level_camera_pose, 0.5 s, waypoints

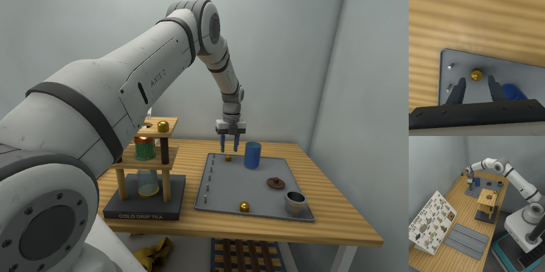R 108 356 770, 0 100 -1, 99 0 15, 44. Base. Camera 414, 1 37 93, 100 -2 0
R527589442500600499599500515044 B500500500

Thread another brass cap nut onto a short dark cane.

R527598442500600500599500516044
